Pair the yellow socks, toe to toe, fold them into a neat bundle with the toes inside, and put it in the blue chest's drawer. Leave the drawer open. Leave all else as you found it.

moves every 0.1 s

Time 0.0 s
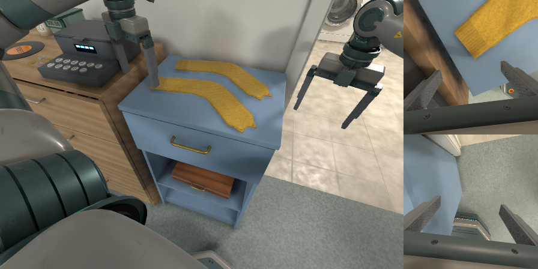C548 R593597356500600500579500439128e624543277 L454580383499600500580501440128e382537345 E537548

R500499499 L500499499
R500497499 L500497499
R500493499e498495502 L500493499e501493501
R500487499e499489501 L500487498e501487501
R500480498e499482501 L500480498e501479501
R500474498e499475501 L500473498e501473501
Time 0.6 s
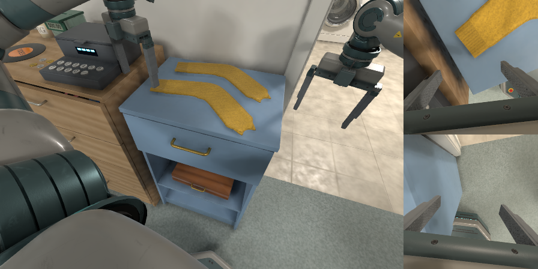C548 R593597356500600500579500439128e624543277 L454580383499600500580500440128e382538345 E537548

R500467498e498470501 L500466499e502468501
R500464499e498468502 L500463499e502467501
R500463499e498468502 L500463499e502466501
R500464499e498468502 L500464498e502466501
R500466499e498468502 L500466498e501466501
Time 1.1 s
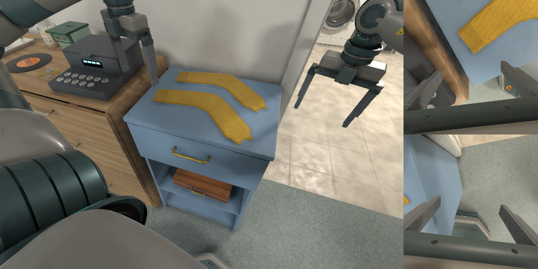C548 R593595356500600500579500439128e624542277 L454578383499600500580500440128e382537345 E537548

R500467498e498468501 L500467498e501466501
R500468498e498469501 L500468499e501467501
R500468498e498470501 L500468499e501468501
R501469499e498471501 L501469499e501469501
R501470499e498472502 L501469499e501470501
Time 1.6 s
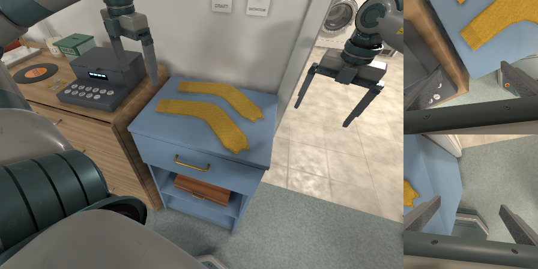C548 R593595356500600500579500439128e624542277 L454578383499600500580500440128e382536345 E537548

R500470499e498472502 L500469498e501470501
R500469498e498470502 L500468498e501469501
R500469498e498471502 L500469498e501469501
R500469498e498471501 L500470498e501469501
R500471499e498472502 L500471499e501470501
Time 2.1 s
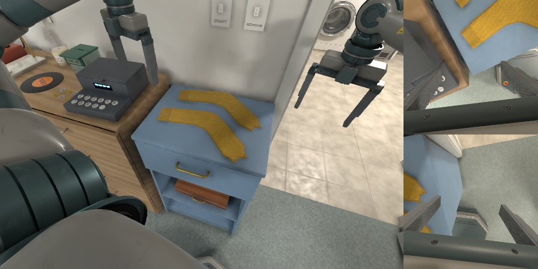C548 R593595356500600500579500439128e624542277 L454578383499600500580500440128e383537345 E537548

R500470499e498471502 L500470499e501469501
R500471499e499471502 L500471499e501469501
R500474498e499473501 L500474498e500470500
R500480498e499480501 L500480498e500476500
L500487498
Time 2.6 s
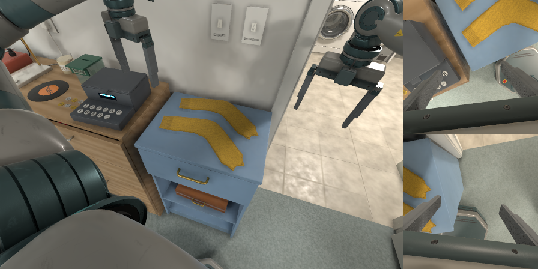C548 R593596356500600500579500439128e624543277 L454580383499600500580500440128e382537345 E537548

hold
hold
L501497499
hold
hold
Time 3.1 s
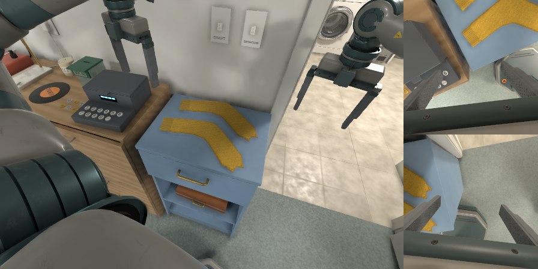C548 R593597356500600500579500439128e624543277 L454580383499600500580500440128e382537345 E537548

hold
hold
R501498498 L501498498
R503498497 L503498498 B500501501
R505498496 L505498498 B499503502
R507499494500501500500 L508499498500501500500 B499504503
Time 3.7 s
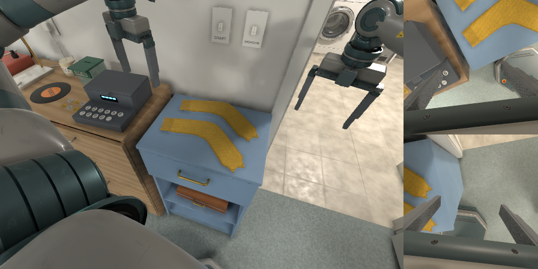C548 R594597355500600500579500439128e624543277 L455579383499600500580501439128e383537345 E537548

R509499493 L510499498 B499505504
R512499491 L513499497 B499506505
R516499490500501500500 L516498497500501500500 B498507506
R518499489500502500500 L519498496501502500500 B498508506
R519499487 L521498495 B497509507
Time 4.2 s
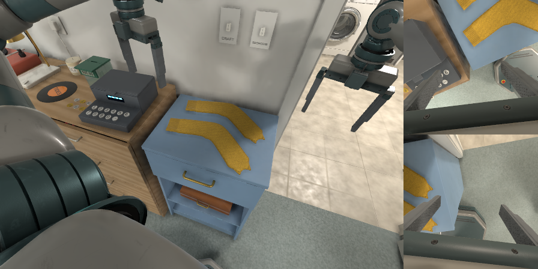C548 R599597352500600500578500438128e628543273 L460580382499600500579501438128e386533347 E537548

R521499486500502500500 L524498495500502500500 B497510508
R523499484500502500500 L526499495500502500500 B497510509
R525498483500503500500 L528498495500503500500 B497511509
R528499481500503500500 L531499495 B497513510
R529499480500503500500 L532498494500503499500e523475510 B497514511
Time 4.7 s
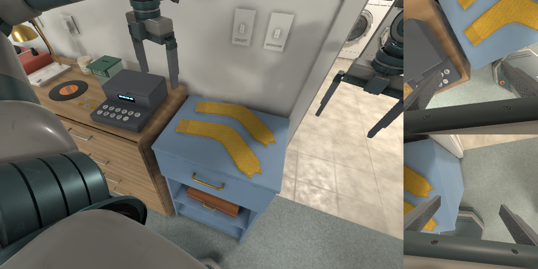C548 R608597347500600500576500435128e634544267 L471579381499600500577501436128e393525351 E537548

R530499479500503500500 L533499493500503499500e525476511 B496514512
R531499478500503500500 L535499493500503499500e527475511 B496514512
R533499476500503500500 L537498491500503499500 B496515512
R535499475500504500500 L539498491500504500500 B496516513
R536500475500504500500 L540499492500504500500 B495516513
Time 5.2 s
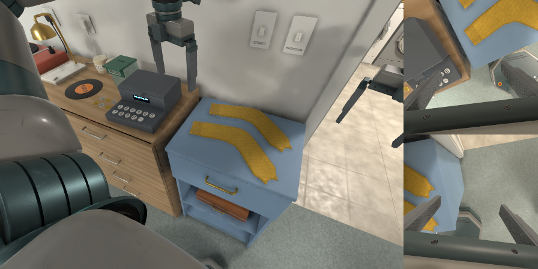C548 R620597339500600500573500432128e641544257 L484580378499600500574501432128e403516355 E537548

R535499474500504500500 L541499491500504500500 B496517514
R536498472500503500500 L541499490500503499500 B496517514
R537499472500503500500 L542498489500504499500e538479510 B496517514
R537499471500504500500 L543499489 B495517514
R537499470500504500500 L543498488500504500500 B495518514
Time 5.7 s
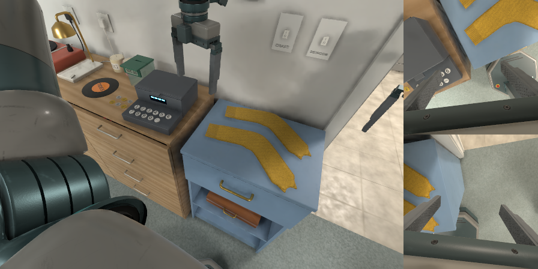C548 R634597328500600500570500429128e648545246 L500580375499600500570501429128e417508359 E537548

R536498470500504500500 L543499487500504500500 B495518514
R536499470500504500500 L542499488501504499500 B495518514
R536499470500504500500 L542499487500504499500 B495517514
R535499469500504500500 L542498487500504499500e542487506 B496517514
R534498469500504500500 L541498486e543488505 B496517514
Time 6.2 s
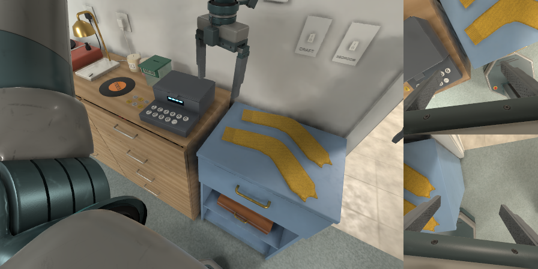C548 R648597317500600500566500425128e654546234 L516580371499600500567501425128e432503362 E537548

R533499470 L541499486500504500500e543487503 B496517514
R532499471500503500500 L539500487 B495516513
R531499471500503500500 L537499486500504500500 B496515513
R530499471500504499500 L536499486 B496515512
R528499472 L535498487501503499500 B496515512
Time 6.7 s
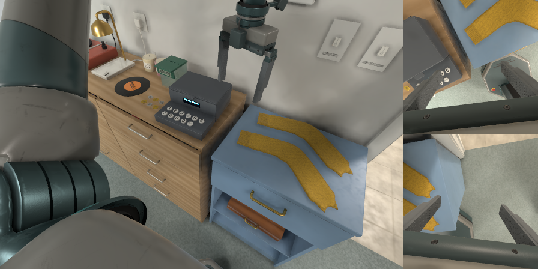C548 R660597307500600500563500422128e657546223 L531580366499600500563501423128e447498362 E537548

R527499474500503500500 L533500488500503499500 B496514511
R524499475500503500500 L531499488500503499500 B497513511
R523499476500503500500 L529499488500503499500e532496499 B497512510
R522500477500503500500 L528499488500503500500 B497511509
R520499478 L525499489 B497510508
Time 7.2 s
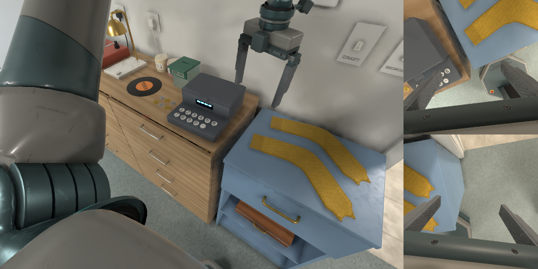C548 R669597298500600500560500420128e658547214 L543580362499600500560501420128e459497362 E537548

R518499480500502500500 L523499490500502500500 B498510508
R516499482499502500500 L520499491500502499500 B498509507
R513499485 L518499493500502499500 B498508506
R511499486500502499500 L515499493 B498507506
R510498487 L513499493 B498506505
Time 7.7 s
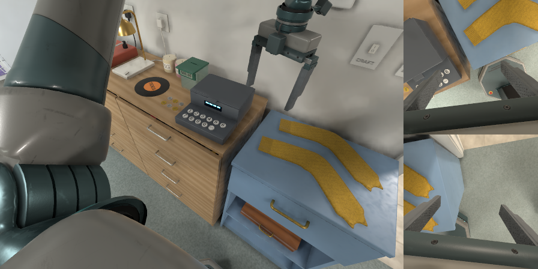C548 R675597291500600500558500419128e659547209 L550580358499600500558500419128e466496361 E537548

R508498490 L510499494500501500500 B499504504
R506499492500501500500 L508499496 B499503502
R504499494 L505499497 B500502502
L503500498
hold
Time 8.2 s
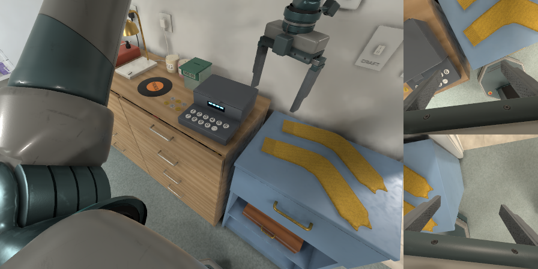C548 R677597289500600500557500418128e659547207 L553580357499600500558500418128e469496361 E537548

hold
hold
hold
R499499500
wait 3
E499500
E486502
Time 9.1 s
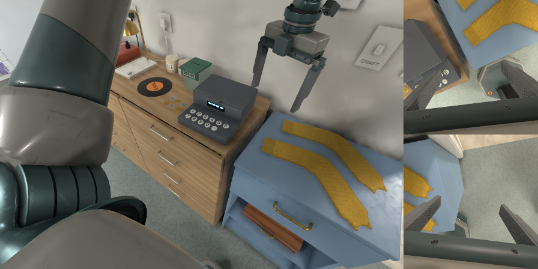C548 R677597289500600500557500418128e659547208 L553580357499600500558500418128e469496361 E537548

E459505
E424509
E394513
E379515
E383514
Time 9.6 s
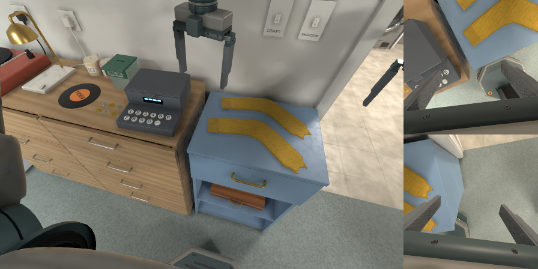C551 R636596359500600500587500450128e654546277 L495579368499600500587500451128e417495335 E512551

E406511
E442507
hold
hold
hold
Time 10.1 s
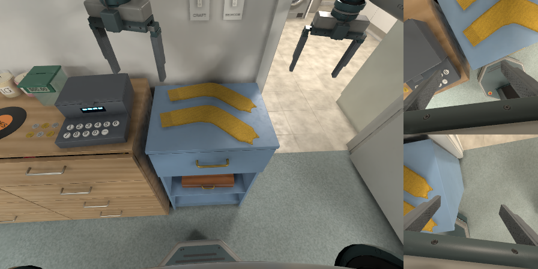C553 R598596389500600500597500474128e637546315 L460578361499600499597500475128e393495310 E497553

hold
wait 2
R488503499500503500489 L502508510500497500489
R476508500500506500472 L504517522500493500472
R460515502500510500500 L508529538500488500500
R450520504500513500482 L509537549500484500482e531526532
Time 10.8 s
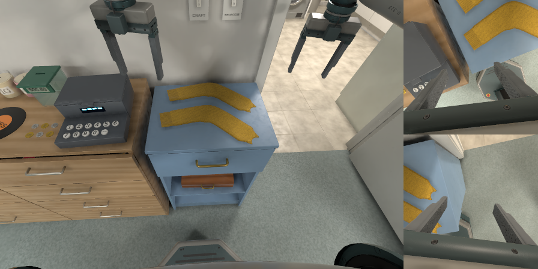C553 R593598390500600500595500470100e635547318 L461582367499600499598500480100e396498314 E497553

R442523504500514500500 L511543556501482500500e537531536
R439523503500515500482 L512545560501481500482e541535537
R438523503500516500500 L513546561502481500500e543540537
R437524503500516500483 L513547562502480500483e546544535
R437524503501516500500 L513547561502481500500e549549534
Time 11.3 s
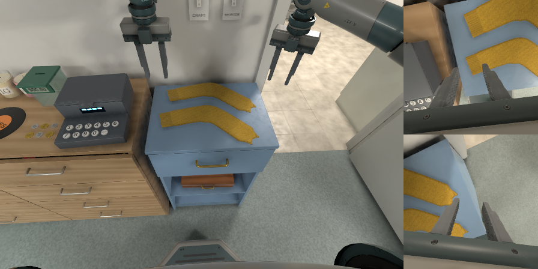C553 R571607392500600500587500451047e624551326 L466599389499600499600501505047e411510327 E497553

R439523503500515500489 L513545560502481499489e552552532
R445521502500514500500 L511541553502483500500e549551526
R454517502500512501500 L509534545502486500500e546546520
R469511500 L506522529502490500500
L503511516
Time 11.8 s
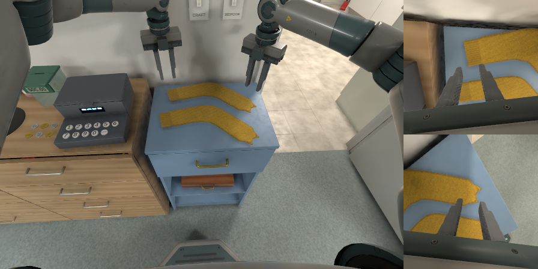C553 R551615393500600499577499437036e611555333 L470615408500600499597501526036e428527336 E497553

hold
L500500501
hold
hold
hold
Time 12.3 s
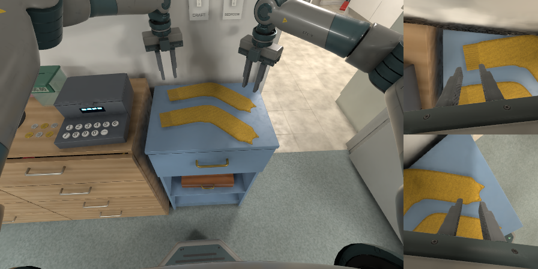C553 R550616393500600500577500436036e611555334 L471616410500600500596500528036e430529337 E497553

hold
R499498498 L499498498
hold
R499497498 L499498497
hold
R499498499
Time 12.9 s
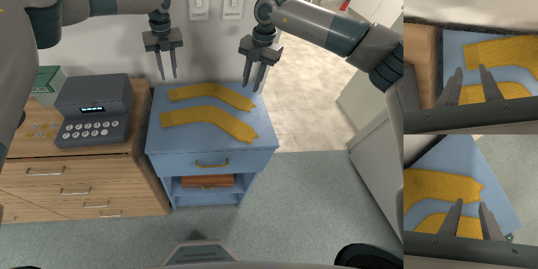C553 R549615393500600500577500436036e611555334 L471615410500600500596500528036e429528336 E497553

hold
L499499499
hold
R500506499 L500506500
R500519500 L503518501
R501535501500501499500 L505534502
R502548502 L506548503
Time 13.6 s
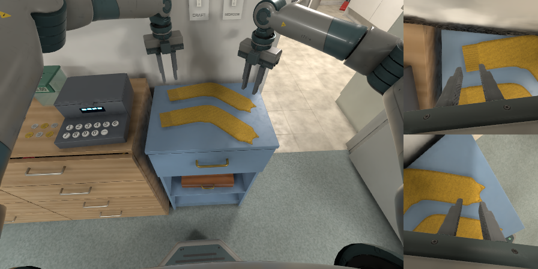C553 R550620393500600500577500436036e611557334 L471619411500600500596500528036e430531337 E497553

R501552501 L505553503e518540508
R501549500501501500500 L502550502
R500540499 L501540500
R500529499 L500529498
R500518499 L499518498
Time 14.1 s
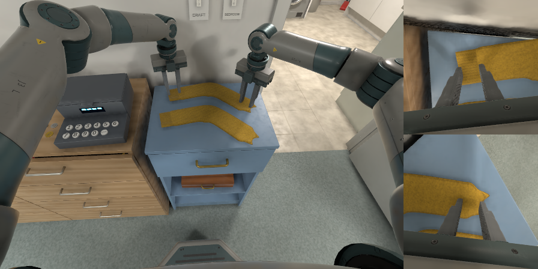C553 R550637394500600500576500435036e610566333 L473637411500600500596500528036e434543339 E497553

R499509499 L499509499
hold
hold
hold
R499503499 L499502499
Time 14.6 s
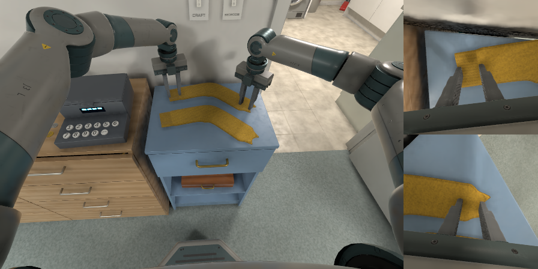C553 R550639394500600501576500435036e610567333 L473640412500600500596500528036e434545339 E497553

R499504499500500500490 L499503499500500500490
R498504500 L501504499
R496504502499500500490 L504503500500500500490
R495504503499500499490 L506503501500500500490
R494504504499500499490 L508503501500500500490
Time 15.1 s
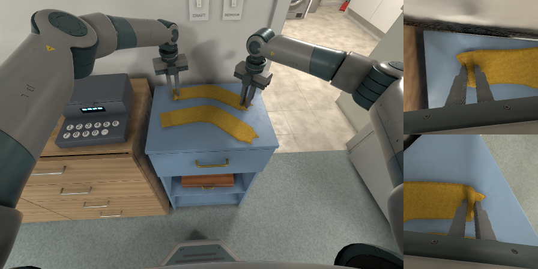C553 R549640396500600500576501435011e609568334 L474640413500600500596500528011e436546340 E497553

R493504504500500499492 L508503501500500499492
R494504504500500500495 L508503501500500499494
R494504504 L507503501
R494504503 L506503500
R496503502 L505502500
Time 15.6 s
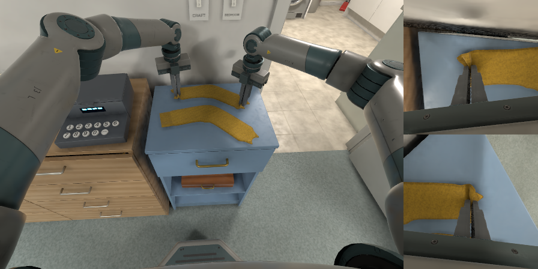C553 R547640397500600500576500435004e606568335 L476640413500600500596500528004e439547340 E497553

R497501500 L503500499
R499494495 L502493495
R499485489 L501485490500501500500
R499476479500501500500 L499476482e482474497
R499469469 L497469473e475464495
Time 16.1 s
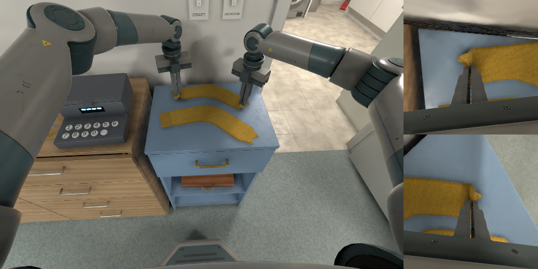C553 R547636393500600500575500434004e608566334 L477636410500600500596500527004e436543339 E497553

R499470460500502500500 L496470464500501500500e470461492
R499475454 L495474458e466467491
R499482451499502500500 L495481455499502499500e464476491
R499487451 L495486455499502499500e464482490
R499491455499502500500 L496490459
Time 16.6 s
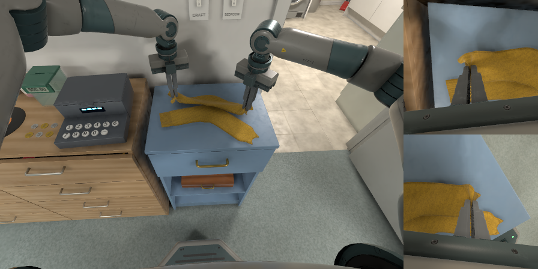C553 R546627377500600501574501433004e617563330 L475628395500600501597500526004e423529336 E497553

R499494461 L497493464
R500496473 L498495475499501500500
R500498484
hold
hold
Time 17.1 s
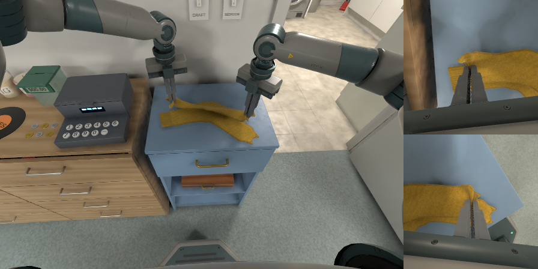C553 R546626369500600500573500432004e621563327 L475626388500600500597500525004e417525334 E497553

hold
L499499498
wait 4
R499499499
hold
R498500496 L499500496
R496503489 L497503488
R494508481 L496508480
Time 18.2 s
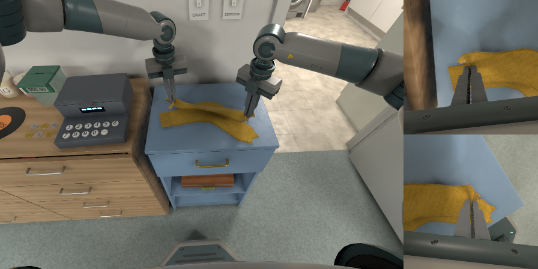C553 R546627368500600500573500432004e621563327 L474627387500600500597500524004e416525333 E497553

R492515474 L494515474
R491521472 L494522472e490503498
R492526475 L494527474e491510500
R493527480 L496528479e491517501
R495524486 L497524486e491522502
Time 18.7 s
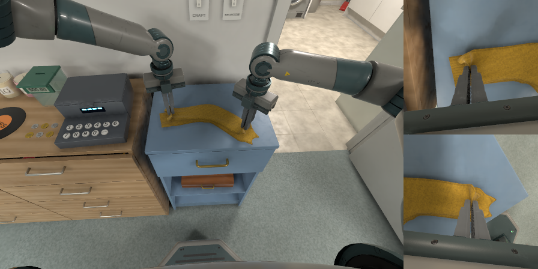C553 R543635359500600500573500432004e622568326 L473635378500600500597500524004e412527333 E497553

R498518490500500500511 L497517491500500500511e492522502
R502510491 L494510494e492514500
R506504491500500500517 L491505495500500500520
R508502490 L489501495
R508502490500500500513 L488501496500500500513
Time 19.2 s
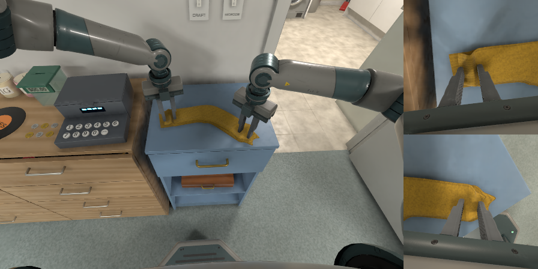C553 R544639356500600501573501432030e623570325 L471639376500600500597500525029e408531333 E497553

R509502491502500502500 L488501496
R508503492504500505508 L490499497
R508503492506500506500 L493495497
R506503493506500506500 L496493498
R504504495504500504500 L498493499
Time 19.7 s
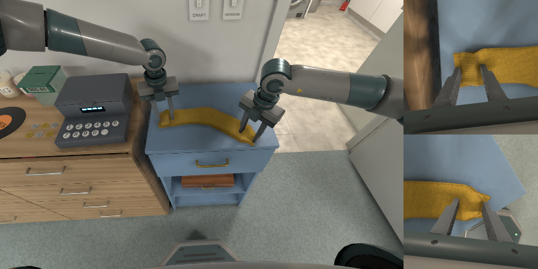C553 R547639354494600506573508432050e630571319 L467638375500600500597500524042e405530331 E497553

L499495499
hold
hold
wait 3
L501499500
hold
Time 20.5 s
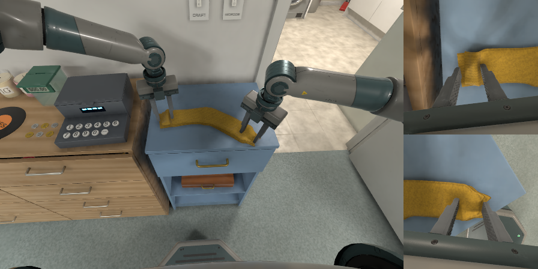C553 R547639353492599507573511432050e632571318 L467637375500600500597500525042e405530331 E497553

hold
hold
R500505500501500501488 L500486499
R498505502503500503490 L499471498
R495504505504500504490 L498452494e493471490
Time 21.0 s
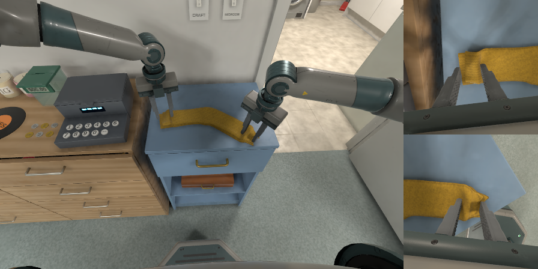C553 R547639354491599508573512432040e632571318 L467633375500600500597500525042e404528331 E497553

R493504506506500505490 L496440490500502500500e490464486
R492504507505500505490 L493434482500506500500e484460481
R492503506504500504490 L488434473500510500505e477461476
R491503506503500503490 L481440462500513500500
R492502506502500501490 L474448453499514500509
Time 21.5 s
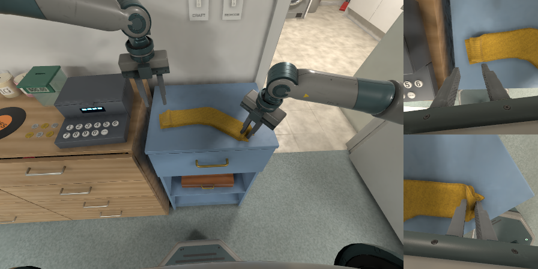C553 R544639356486598512572518433009e632572317 L463609367500600501599500515051e397514323 E497553

R493502505501500501491 L467459446499515500500
R495501504501500500495 L461469442499515500505e451484459
R497500502 L456479441499515500500e448490456
R498497501 L452486441499515500503
R497488501499498498500 L450491442499515500500
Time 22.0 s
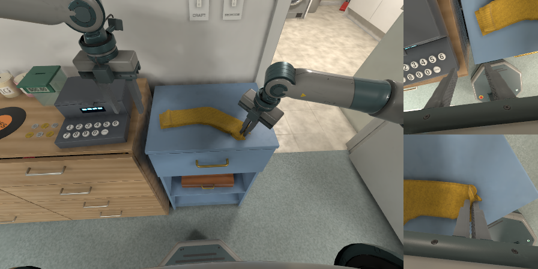C553 R543639357486598513572519433005e631573318 L448599346501600501600499495059e378507307 E497553

R494478503496496495500 L450495444499515501503
R489467508494493491500 L454497451499513501500
R483461512492490488500e456470538 L460499459499511501500
R475461517490488486500 L473500472499507500500
R469465522490487485500 L485501484
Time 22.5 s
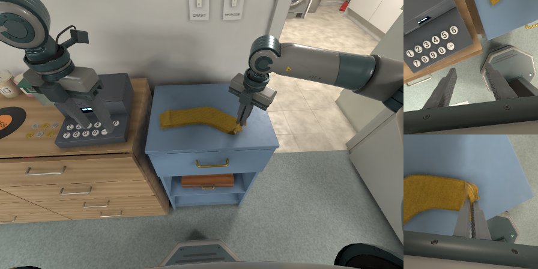C553 R537627361498600503580504440005e621565328 L433598330501600501598500480062e360511290 E497553

R464472525489487485500
R460481528490488485500
R455490526491489485500e412473534
R451499524493489486500e410474528
R449509521494490486500e406475522
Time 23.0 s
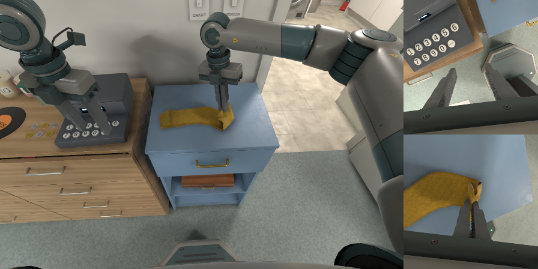C553 R521622371518598490587480455005e591555342 L432598329500600500598500480062e359512287 E497553

R450518519495490486500e407488514
R455526518495491487500e409503508
R461532515496492488500e416514502 Le503497502
R471533512497493490500
R479530508498494492500
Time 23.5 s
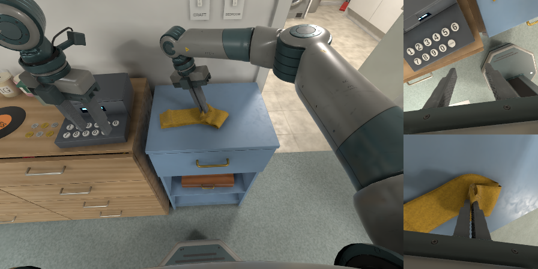C553 R505632378535593486586462466005e558554346 L432598329500600500598499480062e360511287 E497553

R489521504499495495500
hold
hold
hold
R500501499500500500500
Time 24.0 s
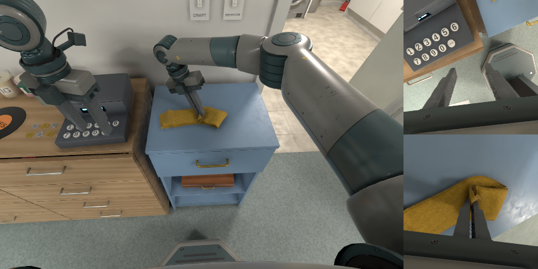C553 R503636379538591487586459469005e550558345 L432598329500600500598500480062e360511288 E497553

R500500499
hold
hold
R500498500500500500515
R498495500500500500531
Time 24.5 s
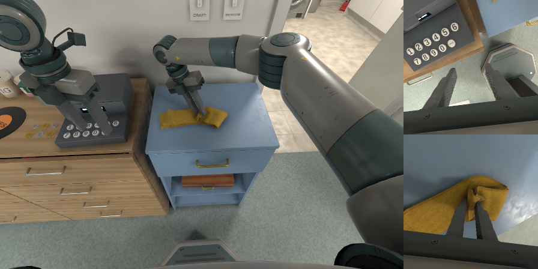C553 R503636379539591486586459469033e549558345 L432598329501600500598499480062e360511288 E497553

R495491501
R491488502500500500504
R488480503e483486497
R488473504501500501504e485478498
R499467501504502508500e519469503
